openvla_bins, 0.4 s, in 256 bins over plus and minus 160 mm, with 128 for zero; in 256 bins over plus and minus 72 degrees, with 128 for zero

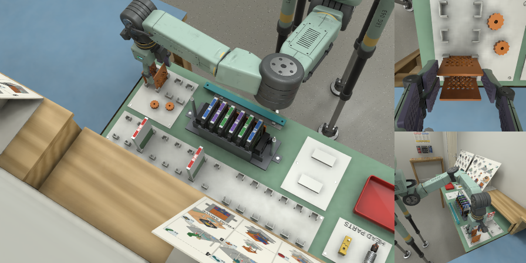R -116 -178 1247, 8 39 92, -51 81 -29, 59. Base. Camera 1146, -9 -39 -92

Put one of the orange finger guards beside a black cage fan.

128 128 128 128 128 128 105 128 128 128
